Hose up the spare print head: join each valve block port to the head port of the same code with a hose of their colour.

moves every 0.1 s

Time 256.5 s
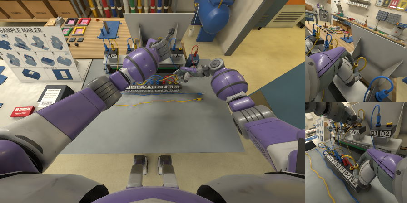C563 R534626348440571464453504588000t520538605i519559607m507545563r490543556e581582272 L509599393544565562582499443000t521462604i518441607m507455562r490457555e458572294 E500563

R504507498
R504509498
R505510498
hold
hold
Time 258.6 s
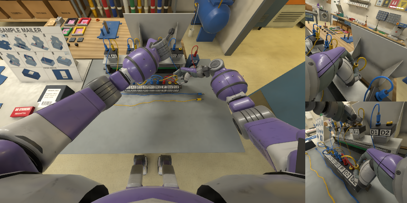C563 R534627348440572464453505588000t519539605i519559608m507545563r490543556e581582272 L509599393544565562582499443000t521462604i518441607m507455562r490457555e458572294 E500563

hold
R502501499t501512493i502486492 L500504500t500480487i505522485m500500501r500500501
R500500500500500500500t501500500i500499500 L500502500t498491495i502512493m500501505r500502505
Rt500499500i498501500 L500501500t497505501i500499499m500503508r500503507
Rt500499500i495502500 L500501500t497510502i499494500m500501507r500501505
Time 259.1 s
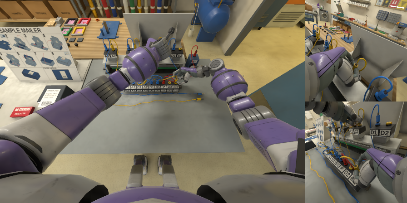C563 R534627348440572464453505588001t519537605i520561609m507545563r490543556e581582272 L509599393544565562582499443000t520463604i518440608m507456567r490459560e457572294 E500563

R499497500t500499499i498501499 L500498500t497511503i499493500m500500506r500501506
R499494500t501498499i500502499 L500495500i499493501m500499504
R500495500t500493501i499505499m500499504r500498504 Lt500502500i500498500m500500503
Rt500492502m500498507r500499505
Rt499494502i499502500m500498507r500499505
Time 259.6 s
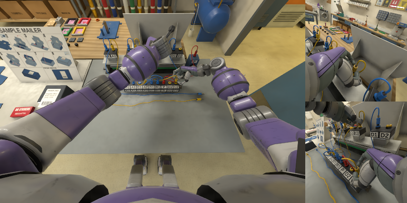C563 R534625348440572464453505588011t519529606i518566608m507543568r490542560e582582272 L509597393544565562582499443012t518472606i518434608m507457574r490460566e457571294 E500563

Rt499498500m500500506r500499505 L500501500t500499500i500501500
Rm500500505r500499505
Rr500499504
hold
hold
hold
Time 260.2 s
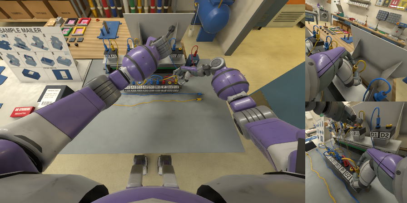C563 R534625348440572464453505588011t518528606i518566608m507543574r490540566e582582272 L509597393544565562582499443011t518471606i518434608m507457574r490460566e457571294 E500563

R500491500501500504500t500505500i501495500 L499490500499500502500t500496500i501505500
R500482501502500507500 L498481500497500504500
R500486501i500495500 L499486501t500496500i500505500
R500498500500500502500i500496500 Li500504500
R499503500t500501500i500497500 L500503501t500498500
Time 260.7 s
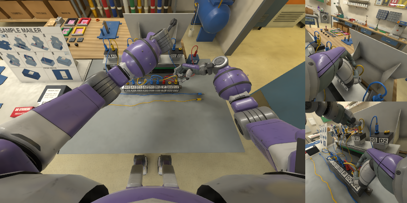C563 R534620348435568465453500588003t518533606i518559608m507543574r490540566e582582271 L508592393541568560582500443003t518467607i518441608m507457574r490460566e457569296 E500563

R499504500t500502500 L500503501t500498500
R500505500t500503500 L500505500t500497500i500501500
R500506500t500504498i501494497r500500499 L500507499t500496497i501506497
R501508500t500501500i500499500r500500501 L500508499t500500499i500501500
R501511499t500503498i500496498r500500499 L499510499t500497498i501504498
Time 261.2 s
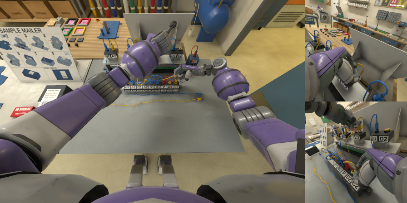C563 R533622349435568466453499588000t518535606i519556606m507543574r490540566e581582272 L509594393542568561582500443000t519464605i519444606m507457574r490460566e458570296 E500563

R502514498t501510495i502492497m500500497r500500497 L500512499t500492497i502507497m500500497r500500497
R502516497t501515492i502488494r500500497 L501515499t500490496i502509496
R501516497i502489495m500500497r500500497 L501516501m500500497r500500497
R500515499t499513493i500489496m500500497r500500497 L499516503t499493497i500508497m500500497r500500497
R501515501t499512494i500490497m500500497 L497515503t498495499i498507498m500500497
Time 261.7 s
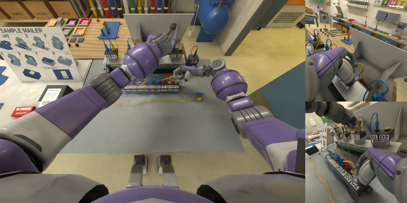C563 R533623350435568467453498588000t521537604i520554604m507543570r490541562e580583273 L509595394542567561582501443000t521461603i522445605m507457570r490460562e459570296 E500563

R502514501m500500497r500500497 L496515501t498496499i498506499m500500497r500500497
R504510501t497508497i499495499m500500497r500501497 L498511499m500500497r500499497
R505511500t497506499i499497501m500500497 L499513498t500496499i501505499m500500497
R504511499t497504499i499498501m500500497r500501497 Lt499497500i500503500m500500497r500499498
Rt497502500i499500502 L499513500t499499500i500502500r500499498
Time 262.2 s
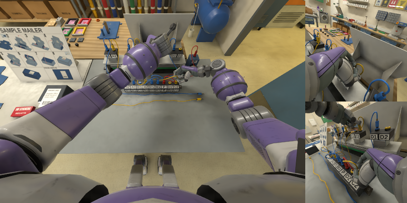C563 R533624349435568466453498588000t521538604i520553604m507543565r490542557e580583273 L509595394542567561582501443000t519462604i519445606m507457565r490459558e458571296 E500563

Rt497501500m500501498r500501499 Lt499500501i500501501m500499499r500499499
R503512499t497500501i499501503m500501500 Lt499501501i500500501m500499501r500499501
Rm500501502r500500502 Lt499501502m500500502r500500502
Rt497500501i499502503m500500503r500499503 Lm500500503r500501503
R503511499r500499503 L499511500i499499502m500500503r500501503
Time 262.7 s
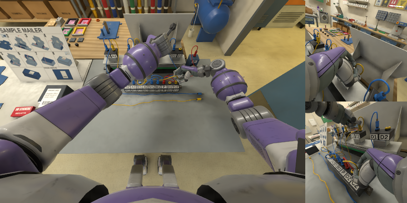C563 R533624349435568466453498588000t520537604i520553604m507544566r490542559e580583273 L509595394542567561582501443000t519462604i520445605m507456567r490459559e458570296 E500563

R502507499499500499500t497497502i499505504m500499503r500499503 L499507500t498503502i499497502m500500503r500501503e497499500
R501500500500500500500t497493503i498510504m500498504r500499505 L498500499500500500500t498508502i498492502m499500505r500501504e494499501
R508490502500500500500t497491503i498513504m500500507r500499506 L492491492500500501500t498510502i498488502m499500506r500501505e485504498
R515479504500501499500t498491502i498513502 L483482483499501502500t498510502i498489501e475507496
R521470500501502495500t499495500i499506500 L471476474498502504500m500500502e463506494
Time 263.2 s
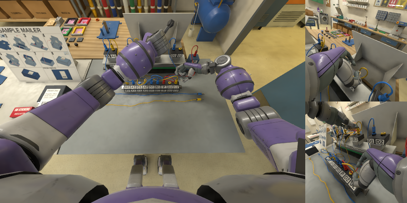C563 R537617349436570467454499589012t517528607i517566608m507543573r490540565e583581271 L503589387541569560582502442013t517473606i517433608m506456574r490460565e452572294 E500563

R523470494502502492500t500498499 L461479469496503506500t500502500i500498500m500500501r500500501e456505492
R521474488503502490500 L454486467494504509500e452503490
R519477484503502488500 L449490467492506511500i500501500e449500487
R517480481503502487500 L446495467491506512500e448497485
R516484480503503487500 L446499468491506513500e450494483
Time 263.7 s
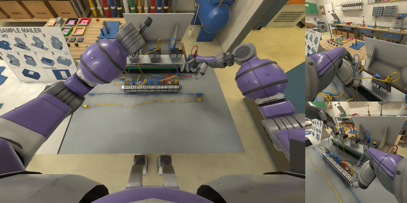C563 R549604342452584474458503591014t517527606i517567608m507544574r490540566e597575263 L477584370531582548575509435014t517474606i517433608m506456574r490460566e426572289 E500563

R515488480503503485500 L446503468491507515500e451491480
R514490482503503483500 L448505468490508516500e453487478
R514495484504504481500 L447509468488509517500e454485477
R513499486505505480500e516484489 L448513469487509518500e458483476
R512502489505505478500 L450516469487509520500e463482475
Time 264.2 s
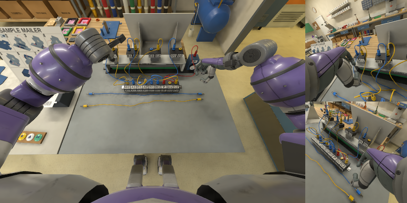C563 R557601334482597485468509594014t517527606i517567608m507544574r490540566e608567254 L448588352509596527560517422014t517474606i517433608m506456574r490460566e401566277 E500563

R512505492505504477500 L453517470487510521500e468481476
R511509494505505477500 L455521471486510521500e472483477
R510510496505505477500 L457521473486510521500e477484478
R510512497505505476500 L460522473486510521500e482485480
R509514499506505476500 L462524474486510521500
